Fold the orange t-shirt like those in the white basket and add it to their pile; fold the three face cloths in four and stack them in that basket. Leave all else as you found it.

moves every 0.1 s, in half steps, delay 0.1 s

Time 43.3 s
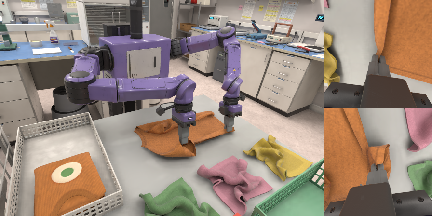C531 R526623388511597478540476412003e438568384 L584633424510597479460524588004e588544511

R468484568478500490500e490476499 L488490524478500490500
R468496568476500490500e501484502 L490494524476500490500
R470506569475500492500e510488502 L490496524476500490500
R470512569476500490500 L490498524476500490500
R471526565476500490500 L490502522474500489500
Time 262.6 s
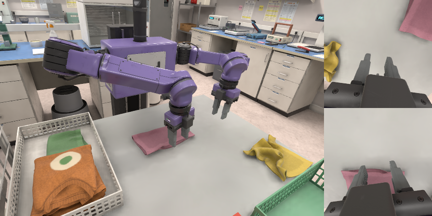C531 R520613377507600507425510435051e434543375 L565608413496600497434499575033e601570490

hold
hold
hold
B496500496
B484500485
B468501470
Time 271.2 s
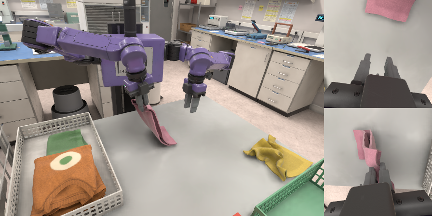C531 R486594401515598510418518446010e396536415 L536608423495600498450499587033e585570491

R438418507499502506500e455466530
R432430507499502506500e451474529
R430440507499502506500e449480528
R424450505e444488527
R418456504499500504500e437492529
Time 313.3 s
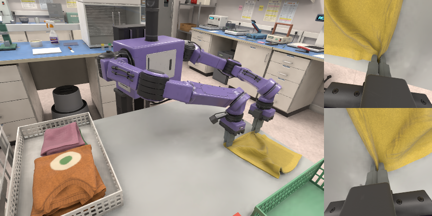C531 R579636401506600496542494409005e495562384 L620636427501600493441506581006e607585514

R488406491496486499500e480458491 L485402496495498497500e507466498
R484402483496484499500e472458487 L477400492495496497500
R480406474496482499500e465460483 L472404487
R477406469496482499500 L467408483496494499500
R474408466497480497500 L465410485496492499500
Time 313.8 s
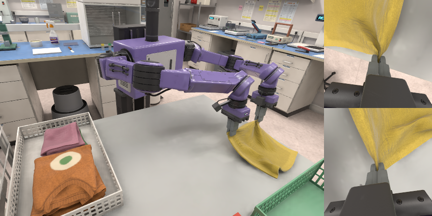C531 R576617398508600494550491414005e490554381 L616616425504599490439510579005e608577513

R472408466497480497500 L462410486495488497500
R472412464495478495500 L460410488495486497500e500452484
R471414460495478495500e470478488 L458412485495486497500e498454483
R468416455495478495500e453476484 L455414484495486497500e497454481
R466416454495478495500e453478484 L453416484495484497500
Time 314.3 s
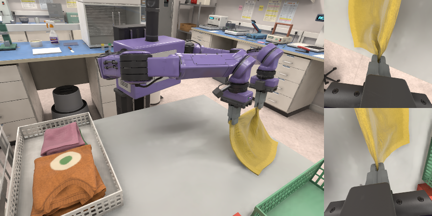C531 R571598390512599492562487423005e481547378 L608598422507599487433514573005e608567509

R464418456495478495500e455478484 L448418485495484497500
R465420458495478495500 L446422486495482497500
R465424458495476497500 L443424488495482497500
R465428458495476497500 L441428487495482497500
R470440465497480497500 L447440490497484497500
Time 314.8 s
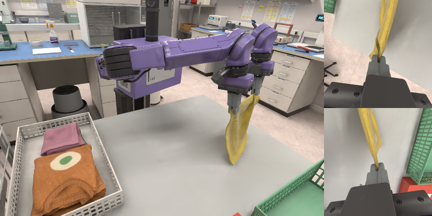C531 R564582381517598492573482434005e472542375 L597581419511598484426519564005e606555505

R476454473497484497500 L458456493497486497500
R486474484 L476474498499492498500e491480487
L490490499
hold
R500500498
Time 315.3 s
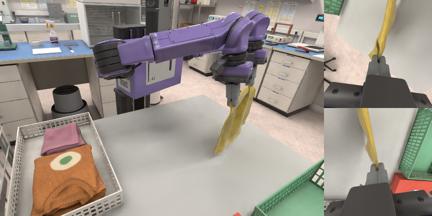C531 R560574377520598492578480441005e468541374 L590573418514598483422521559005e604550502

hold
hold
hold
hold
hold
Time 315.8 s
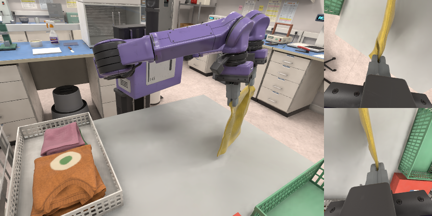C531 R560574377520598492578480441005e468541374 L590573418514598483422521559005e604550502

hold
hold
hold
hold
B498500496
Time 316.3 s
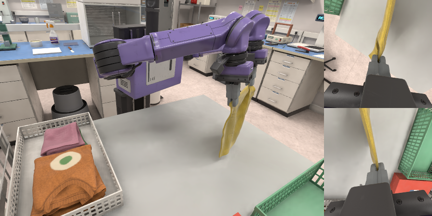C531 R560574377519598492578480441005e468541374 L590573418514598483422521559005e604550502

B491500485
B482500469
R492498500 L496498501 B474501456
B467501446
R494498500 L498498501 B463502439
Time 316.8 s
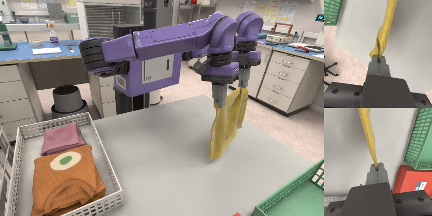C531 R545574375518598491573480434005e453541381 L579574412512598482428521566005e600550496

R498500501 L501500502 B461502435
B462502435
B465501441
B471501450
B479500463
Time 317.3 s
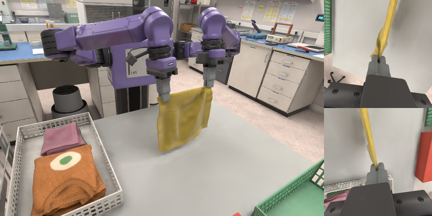C531 R498574380516598486554479418005e409541411 L541573408507598479446522582005e582550482

B489500479
R507504496 L509506498
L511506497
R505504495
hold
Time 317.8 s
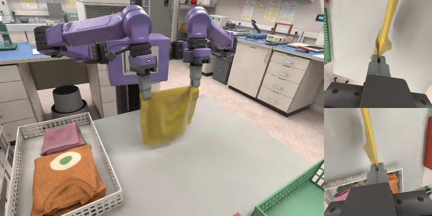C531 R491574382515598485550480416005e405541416 L535573408506598479450521584005e580550481

hold
hold
hold
hold
L502502500
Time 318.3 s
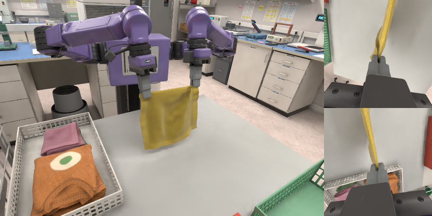C531 R490574382515598485550480416005e405541416 L534573407506598479451521584005e580550480

hold
hold
hold
R500500500500500500500 L500500500500500500500
hold
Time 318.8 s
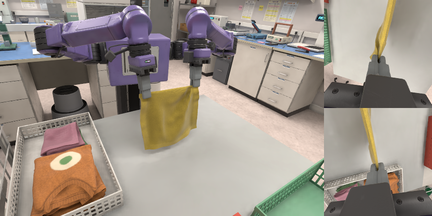C531 R490574382515598485550480416005e405541416 L534573408506598479451521584005e580550480

hold
hold
hold
hold
hold
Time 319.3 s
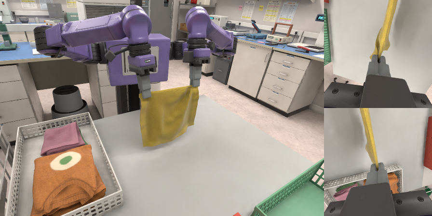C531 R490574382515598485550480416005e405541416 L534573408506597478450521584005e580550480

hold
hold
hold
hold
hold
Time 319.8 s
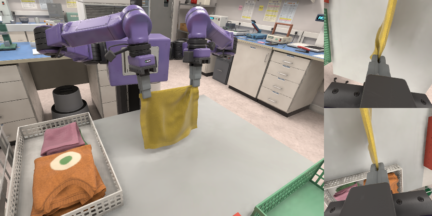C531 R490574382515598485550480416005e405541416 L534573408506597478450521584005e580550480

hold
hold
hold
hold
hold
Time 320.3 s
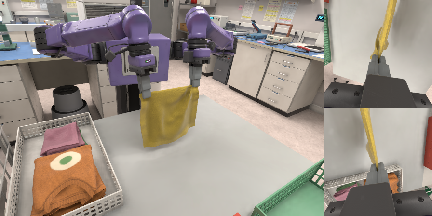C531 R490574382515598485550480416005e405541416 L534573408506597478450521584005e580550480

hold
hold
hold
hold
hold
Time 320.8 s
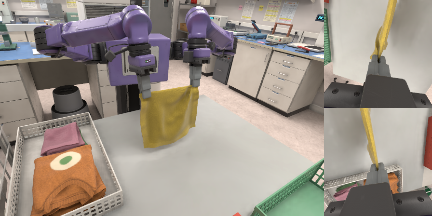C531 R490574382515598485550480416005e405541416 L534573408506597478450521584005e580550480

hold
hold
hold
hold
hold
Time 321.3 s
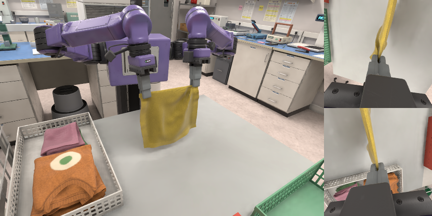C531 R490574382515598485550480416005e405541416 L534573408506597478450521584005e580550480

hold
R503508503 L503514505
R507518506 L502528509502502500500
R508532510501502502500 L501548513506502501500
R504546516503502503500 L500560516508500502500
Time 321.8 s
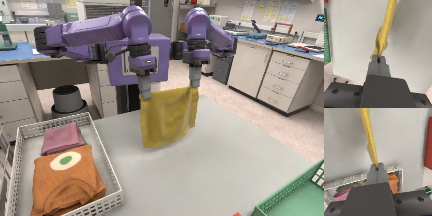C531 R491575383515598485550480416005e405542416 L534576408505598479450521584005e581551481

R497556520507502504500 L493566519509500504500e512534503
R490560524511502505500 L488564524511500505500e512536503
R480554536513502505500 L480554536513502507500
R474544547515500508500 L474544547515502508500
R467538558515500508500e473510501 L469538556516500508500
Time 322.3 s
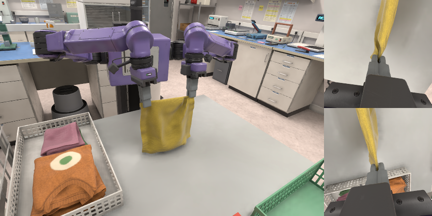C531 R490585387512599490550485415005e403544415 L532587412503599485450515585005e583557482

R465534563516500510500e473510501 L466534559516500508500
R463536563516500510500e473512501 L466536559516500508500
R464540559518500511500 L467540556516502510500
R467544556518500511500 L470544554516500510500
R470546554518500509500 L473546551518500511500e509528506
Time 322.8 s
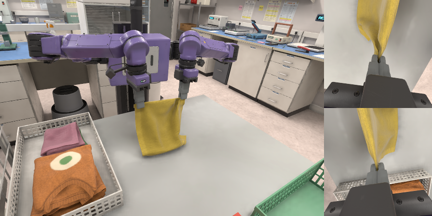C531 R483593399506600500551497414005e397546415 L525595424497600495449503586005e585559484

R473550551516500508500 L474550547518500509500
R474556547516500510500 L474554545518500509500
R475564541518500511500 L477562542516500508500
R478568538518500511500e496532493 L480566538516500510500
R482564530518500511500 L484562531516500510500
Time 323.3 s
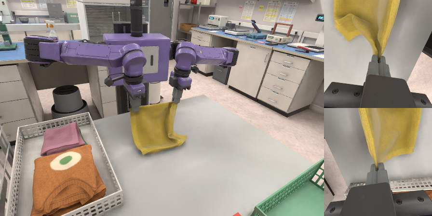C531 R476606410498599513550512414005e394551415 L519607434490599508450488585005e587566485

R489554520516500510500 L489552520518500511500
R503538497518500511500 L500538498518500511500
R515526473518500509500 L512526478518500511500e492524490
R523516458516500508500 L522514464516500508500e486518482
R523508458513500507500 L522506462513500507500
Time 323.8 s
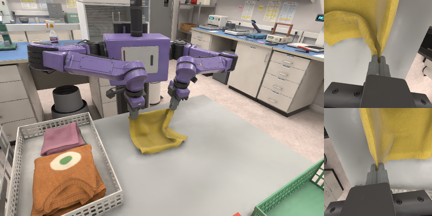C531 R475615411492597524549525417005e398554413 L518616436483597518451475583005e587570485

R516502471 L515502475
hold
hold
R500500500
hold
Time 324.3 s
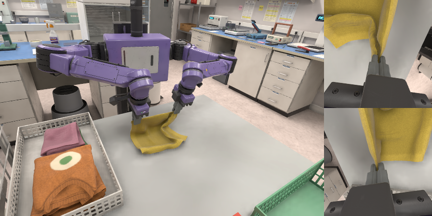C531 R479616406489595529548531418005e404555412 L521617431480595524452469582005e585572483

hold
hold
R503488497499502498500 L503488497501502494500
R504474491498502493500 L506474491501504488500
R508454485495502488500 L508456484499504481500
